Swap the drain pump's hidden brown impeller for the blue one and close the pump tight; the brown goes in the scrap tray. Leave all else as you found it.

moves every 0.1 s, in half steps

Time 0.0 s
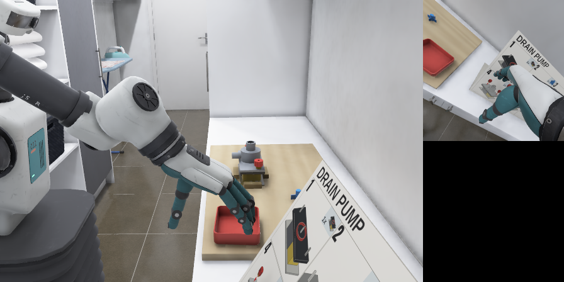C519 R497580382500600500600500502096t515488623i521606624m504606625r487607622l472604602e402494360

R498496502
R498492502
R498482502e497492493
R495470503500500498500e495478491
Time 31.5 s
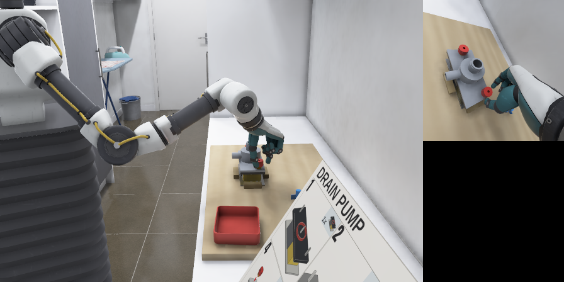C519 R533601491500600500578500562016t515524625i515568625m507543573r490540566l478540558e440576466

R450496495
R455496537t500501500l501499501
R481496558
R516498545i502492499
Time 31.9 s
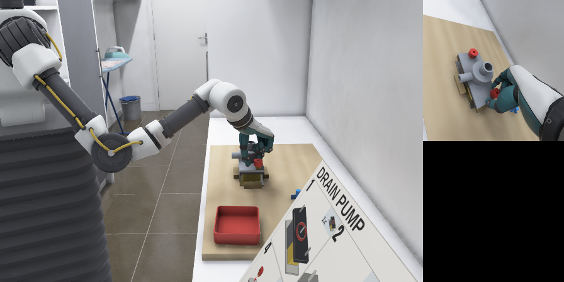C519 R527601497500600500578500562015t515526624i515569626m507543574r490540566l479539559e436581466

R544496507i501496499
R539498465i500499500
R514498443i500501500
R477498459
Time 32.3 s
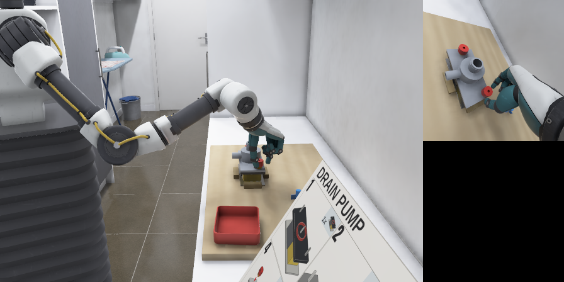C519 R533601491500600500578500562016t516525625i515568625m507543574r490540566l479539559e440576466

R451496497
R455496537
R481496558
R516498545i501492499
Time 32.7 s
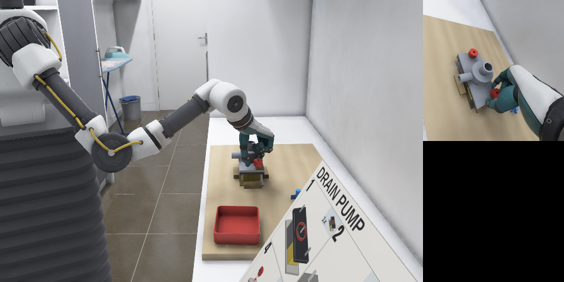C519 R527601497500600500578500562016t515525624i515570625m507543574r490540566l479539559e436581466

R544494507i500496500
R537496465i500499500
R514496443
R476498457i500501500
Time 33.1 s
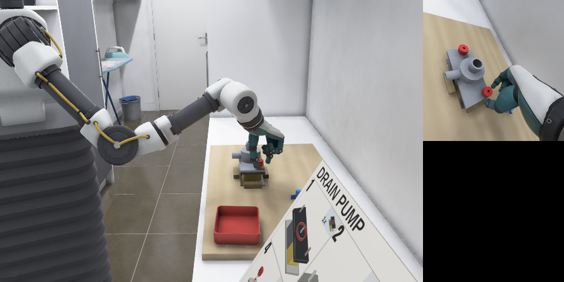C519 R533601491500600500578500562016t516525625i515568625m507543574r490540566l479539559e440576466

R450496495t497502499
R455496537t500501500
R481496560
R516498545i502492499
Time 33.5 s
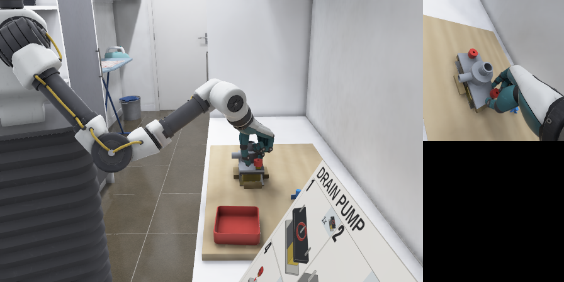C519 R527601497500600500578500562016t515526624i515570626m507543574r490540566l479539559e436580466

R543496510
R530496476t500499500i500499500
R505498461
R492498469t494504499
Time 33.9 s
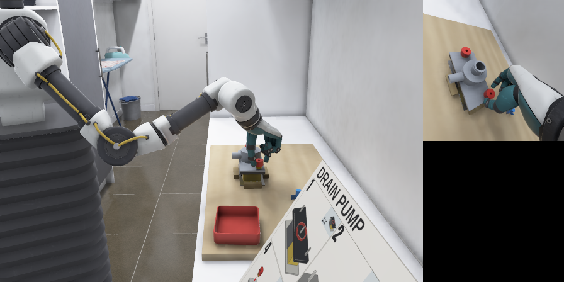C519 R532601493500600500578500562017t516524625i515568625m507543574r490540566l479539559e440577467

R494496487t495504499
Rt499501500
hold
Rt501499500
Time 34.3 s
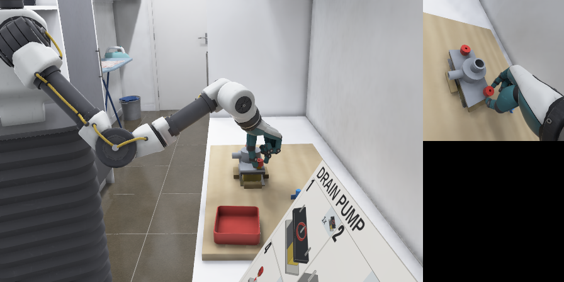C519 R531601493500600500578500562015t514526624i515568625m507543574r490540566l479539559e439577465

hold
hold
R497498499
R497498499
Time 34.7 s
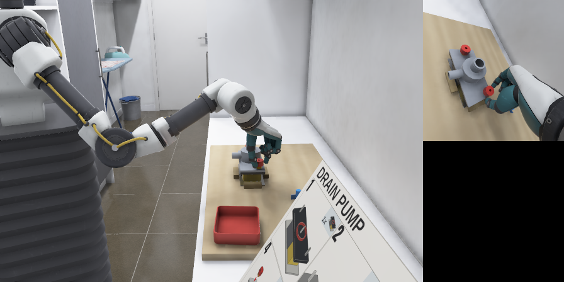C519 R531601492500600500578500562015t515525624i515568625m507543574r490540566l479539559e439577465

hold
hold
hold
R480496498
R465496501
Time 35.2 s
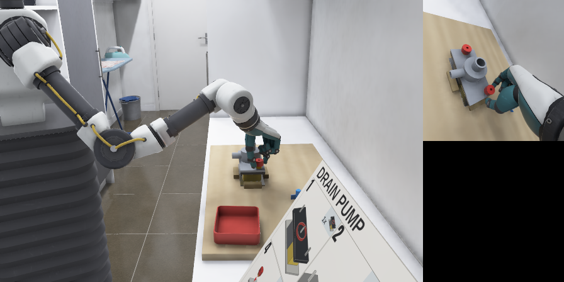C519 R530601492500600500578500562017t515525624i515571626m507543574r490540566l479539559e438578464

R467496521
R485498545
R516498537i501492499
R544496507
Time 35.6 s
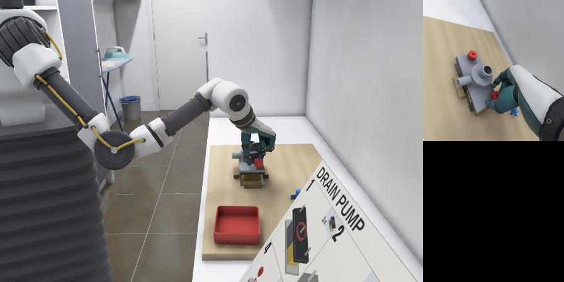C519 R530601497500600500578500562015t515525624i515568625m507543574r490540566l479539559e437580468

R538496467i500499500
R512496446i500501500
R475498460t495505500
R451496497t498503500
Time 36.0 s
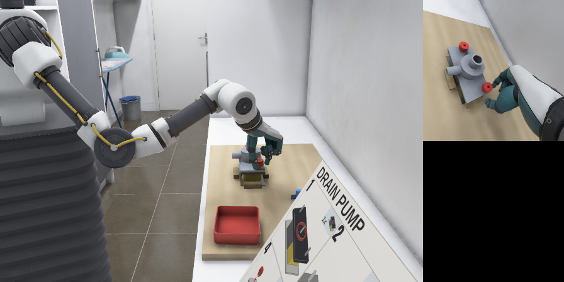C519 R530601490500600500578500562016t515525624i515569625m507543574r490540566l479539559e439577463

R455496537t500501500
R481496558i501496500
R516498545i502492499
R547496508t500499500
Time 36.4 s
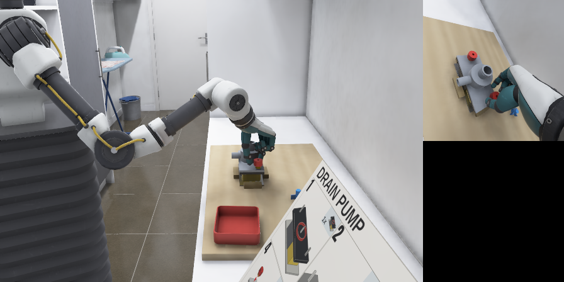C519 R530601498500600500578500562015t515526624i516568625m507543574r490540566l479539559e437580468

R540496467i500499500
R512496444
R476498457t494505499i499501500
R450496495
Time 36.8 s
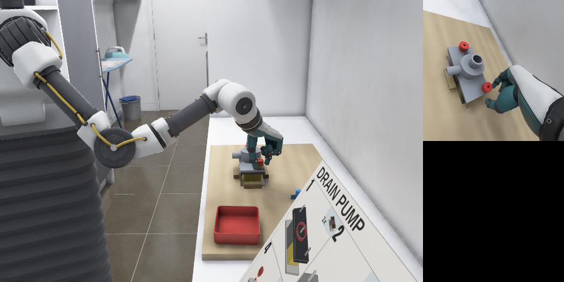C519 R530601490500600500578500562016t514525624i515569625m507543574r490540566l479539559e439577463

R455496537t500501500
R481496560
R517500547i502493499
R545496509
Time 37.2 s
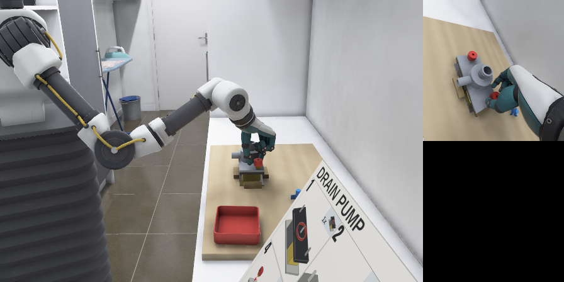C519 R530601498500600500578500562015t515525624i515568625m507543574r490540566l479539559e437580468

R539496465i500499500
R512496444
R477498459t494504499
R451496497
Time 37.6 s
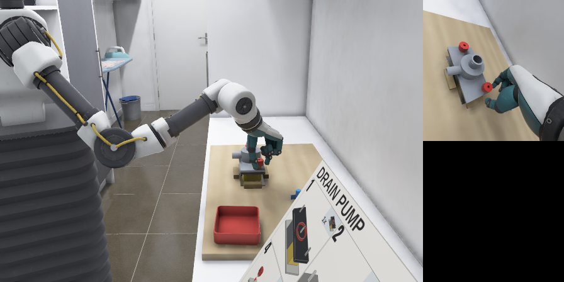C519 R530601490500600500578500562016t515525624i515569625m507543574r490540566l479539559e439577463

R455496537t500501500
R481494558
R516498545t501500500i502493499
R545496509
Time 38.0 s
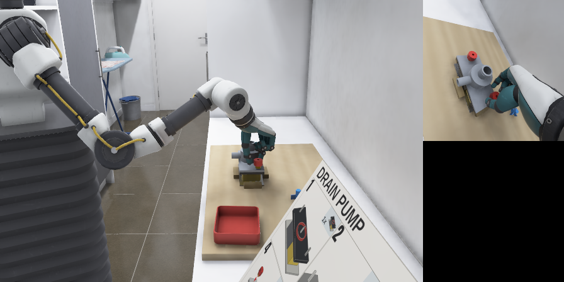C519 R530601498500600500578500562015t515525624i515568625m507543574r490540566l479539559e437580468

R540498467i500499500
R512498444
R476498457t493505499
R450496495
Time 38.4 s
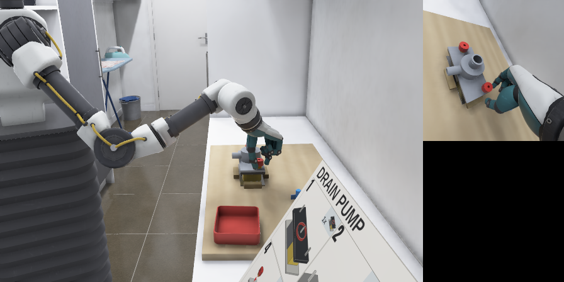C519 R530601490500600500578500562016t515525624i515569625m507543574r490540566l479539559e439577463

R457494537
R481494558
R516498545t501500500
R545496509i501496499
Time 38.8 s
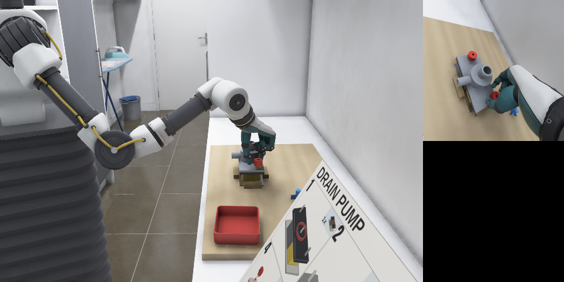C519 R530600498500600500578500562015t515525624i515568625m507543574r490540566l479539559e437580468

R540496467i500499500
R512498444
R476500457t494504500
R451496497
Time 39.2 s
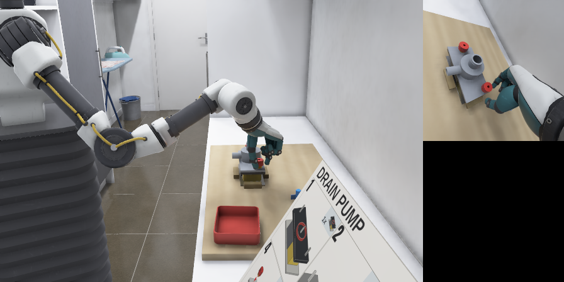C519 R530601490500600500578500562016t515525624i515569626m507543574r490540566l479539559e439577463

R455494537
R481496558
R516500545t501500500
R543496510
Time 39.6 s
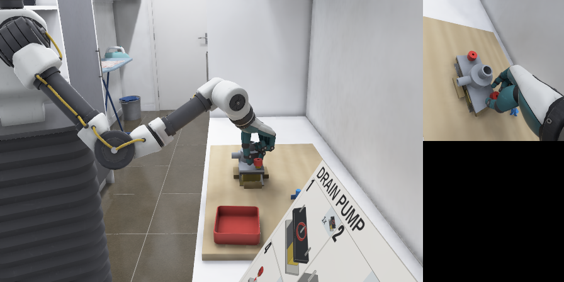C519 R530601498500600500578500562016t515525625i515569625m507543574r490540566l479539559e437580468

R533496477
R503496463
R492498469t494505499
Rt496504499
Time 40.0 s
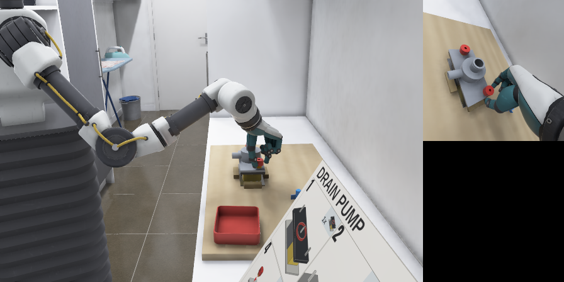C519 R532601492500600500578500562015t515525624i515568625m507543574r490540566l479539559e439577465

Rt499501500
hold
R497494503
hold
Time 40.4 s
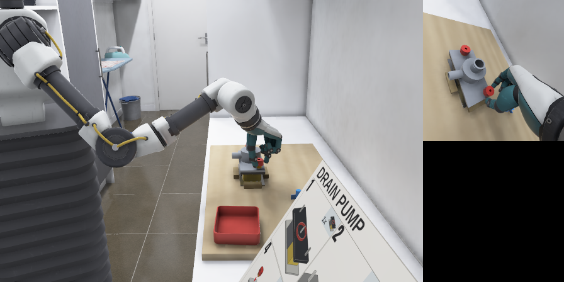C519 R532601493500600500578500562015t514526625i515568625m507543574r490540566l479539559e439577465

R495496497
R480496496
R465496501
R467496523
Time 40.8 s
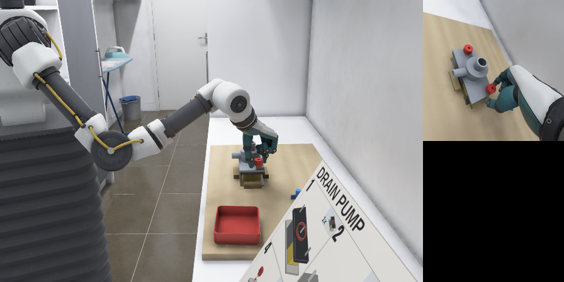C519 R528600492501600500578500562018t514526625i514574626m507543574r490540566l479539559e437579463

R485498545
R516498537i501493499
R544496505
R538496467i500499500
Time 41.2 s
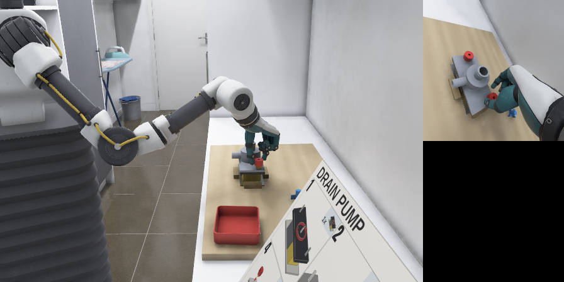C519 R532600497499600500578500562019t519521625i515567625m507543574r490540566l479539559e439578469

R512496446i500501500
R477498459
R451496497
R455496537
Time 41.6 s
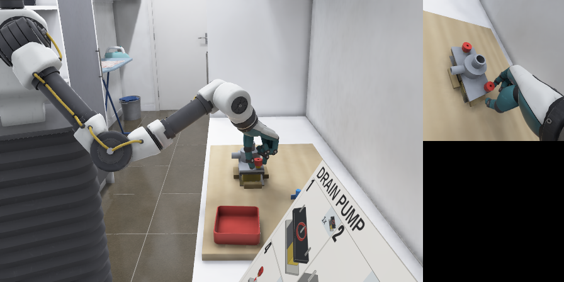C519 R528600491501600500578499562018t515525625i514573626m507543574r490540566l479539559e437578461

R481496558i501497500
R516500545i501493500
R544496507
R539496465i500499500
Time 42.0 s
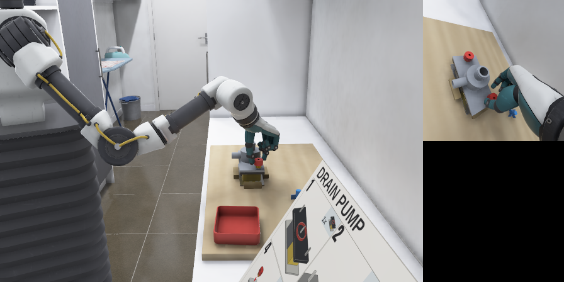C519 R532600497500600500578500562018t519522625i515568626m507543574r490540566l479539559e439578469

R514496443
R477498459
R451496497t498502499
R455496537
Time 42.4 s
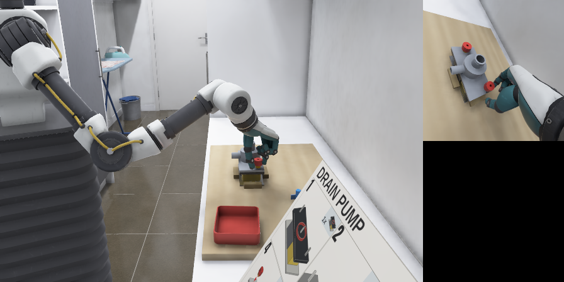C519 R528600490501600500579499562017t515526624i514572626m507543574r490540566l479539559e437578461

R481494558
R516498545t501500500i502494499
R545496509i501496499
R538498467
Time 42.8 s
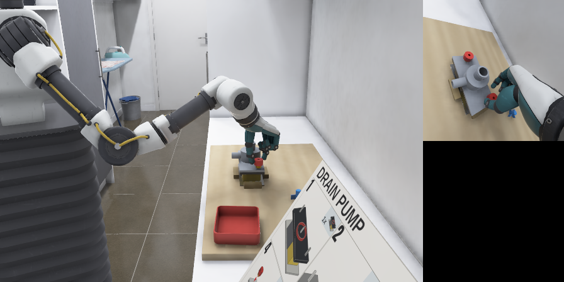C519 R532600497500600500578500562018t519522625i516568625m507543574r490540566l479539559e440578469

R512498444t497502500i499500500
R476500457t494504499
R450496495
R456494539t500501500
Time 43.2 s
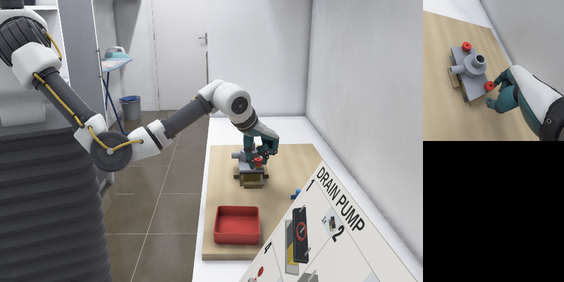C519 R528600490501600500578499562017t514526624i514573626m507543574r490540566l479539559e437578461

R481494560
R516500545t501499500i502494499
R544496507i501496499
R537496465i500499500
